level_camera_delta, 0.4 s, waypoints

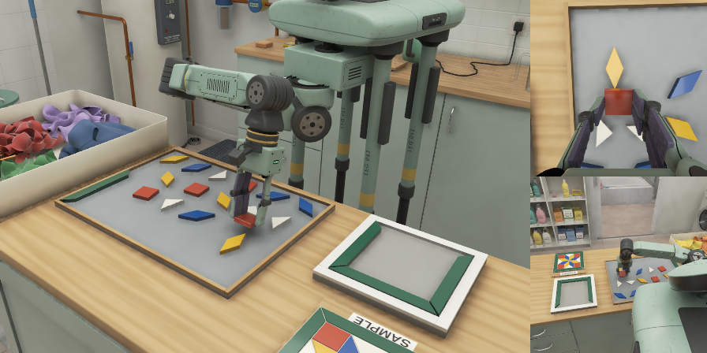R -25 522 849, -15 97 -19, -79 0 62, 43. Base. Camera 576, 1 46 89, 100 -1 0

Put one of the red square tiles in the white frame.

R502494502519500484497 B500500500
